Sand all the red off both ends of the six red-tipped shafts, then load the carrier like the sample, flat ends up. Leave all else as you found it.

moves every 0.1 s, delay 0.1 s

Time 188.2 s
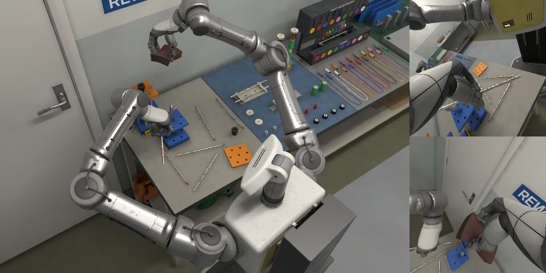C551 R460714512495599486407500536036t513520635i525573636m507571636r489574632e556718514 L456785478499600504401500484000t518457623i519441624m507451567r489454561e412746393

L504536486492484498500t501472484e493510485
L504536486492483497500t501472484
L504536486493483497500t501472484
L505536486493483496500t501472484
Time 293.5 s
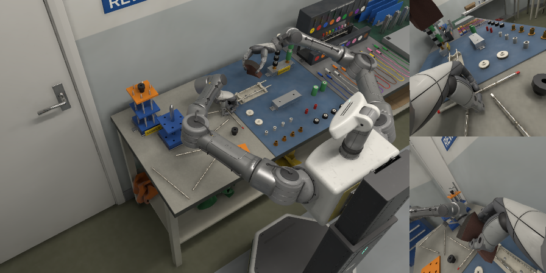C551 R549787582462555425411500546035t513520635i525573636m507571636r489578632e672778575 L527841560511598482416500446000t518460619i520440620m507453577r489457568e488772474

Lt501482494i503516492m500500497r500500497
Lt501481493i503517491m500500497r500499497
Lt502480492i504518490m500500497r500499497
Lt502479491i504519489m500500497r500499497
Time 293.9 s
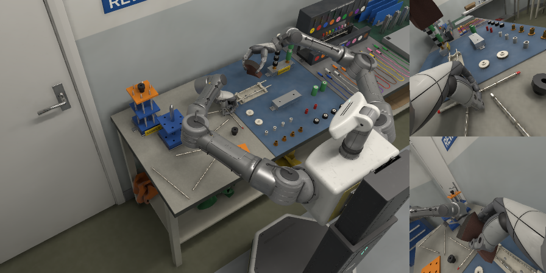C551 R549787582462555425411500545035t513520635i525573636m507571636r489578632e672778575 L527841560511598482416500446000t519458620i520441620m507453573r489456565e488772474

R499497498 Lt502479490i504519488m500500497
R494485495 L501498498t502478490m500499497r500499498
R488470491 L501493498t502478490i504519488
R483456486e480476501 L500485498t502478490r500499499e501491501
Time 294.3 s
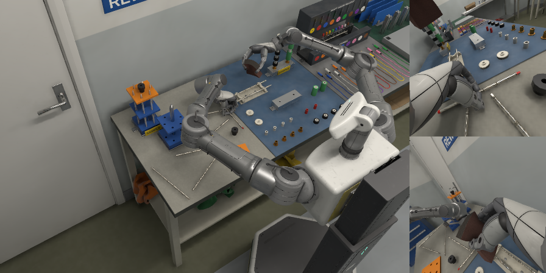C551 R548785581462555425411500545035t513520635i525573636m507571636r489578632e671777576 L527841560511598482416500446000t518458620i520441621m507453569r489455562e488772474

R481450483e477473501 L500476498501500500500t501483492i503516490m500499499r500499499
R482452484e477473500 L500466496503505501500t500489495i502512494m500499498r500499498
R484461487e479480499 L500461492504510502500t500491496i501510495
R491476493499500501500e484488500 L499463490506514503500t501488495i502512493m500500499
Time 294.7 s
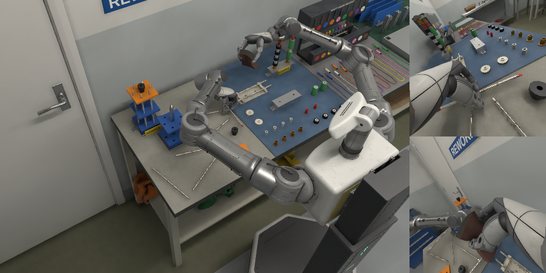C551 R541767576462555425411500545035t513520635i525573636m507571636r489578632e664766576 L527833560510598483415500448000t519457621i520441621m507451567r489454560e488766473

R497491496 L499471488507516503500t501484493i503515491m500500501r500500501
L498474488507517503500t502482491i504517489
L498475487507517502500t502479489i503520486
L499475486507518502500t502478489
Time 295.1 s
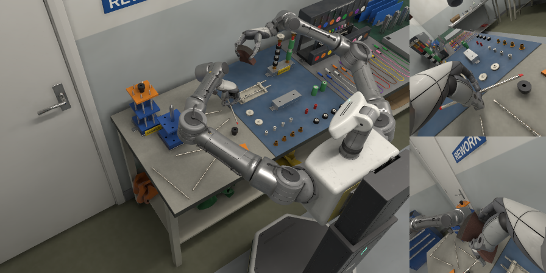C551 R538761574462554425411500545035t513520635i525573636m507571636r489578632e661763575 L526820556503600492406500467000t518458621i521441622m507451567r489453560e486760469

L498474486508518501500t503475487i505523485
L499474487508518501500t503476488e499491496
L498475487507517500500t503476488
L498475487507517500500t503475487
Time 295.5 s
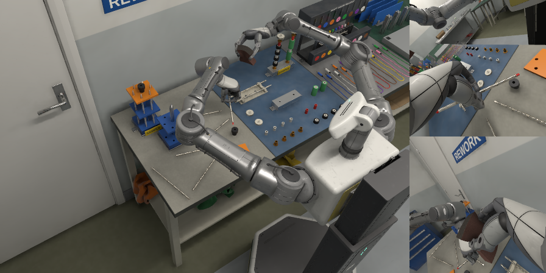C551 R538761574462554425411500545035t513520635i525573636m507571636r489578632e661763576 L525810551500600503400500492000t518457621i520441622m507451568r489453560e484757466

L498476487507517500500t503475487
L497475487508517499500t503475487
L497475487508517498500t503476487
L497476486507517498500t503476487
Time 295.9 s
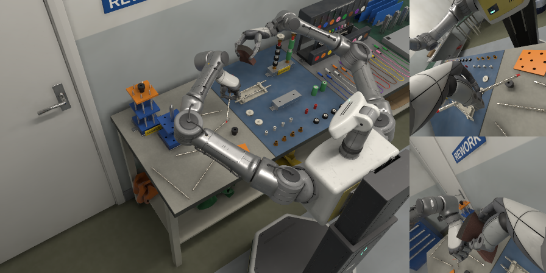C551 R538761574462554425411500545035t513520635i525573636m507571636r489578632e661763576 L524800547502599514401500516000t518457621i520441622m507451568r489453560e483754463

L497476487507517498500t503476487e500495498
L497478489506516498500t503476487e501495499
L498481491505513497500t503476487e501497501
L499489494502507498500t503476487
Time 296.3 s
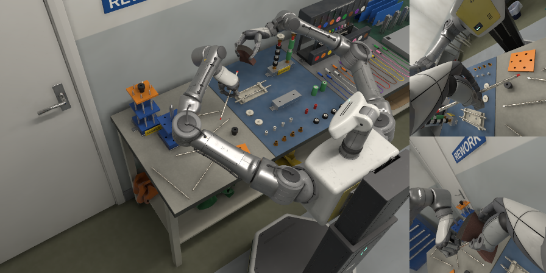C551 R538761574462554425411500545035t513520635i525573636m507571636r489578632e661763575 L523791542510597523408500539000t518457621i520441622m507451568r489453560e482752460

Lt503476487
Lt503476487
Lt503476487
Lt503476487
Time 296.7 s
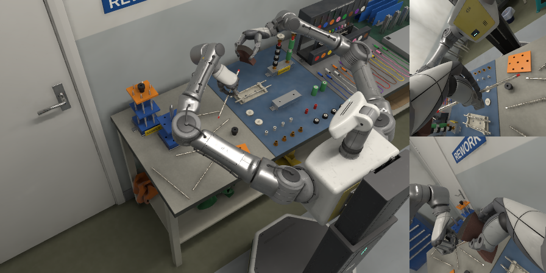C551 R538761574462554425411500545035t513520635i525573636m507571636r489578632e661763575 L523788541513596524411501545000t518457621i520441622m507451568r489453560e482752460

L501499499t503476487
L502499499t503476487
Lt503476487
Lt503476487i505523484
Lt503476487
Lt503476487
Lt502476487
R499502496 Lt502476487
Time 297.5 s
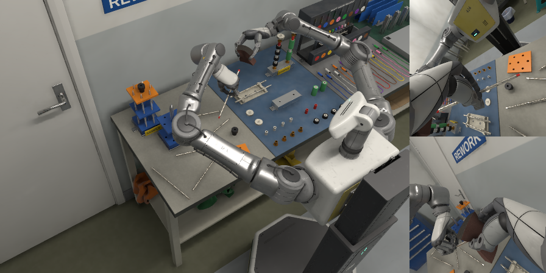C551 R538761574462554425411500545035t513520635i525573636m507571636r489578632e661763575 L523788541513596524410501545000t518457621i520441622m507451568r489453560e482752460

R496507490 Lt502476487
R494511485499500500500 Lt502476487
R493513483498500501500 Lt502476487
R493514483496500502500 Lt502476487
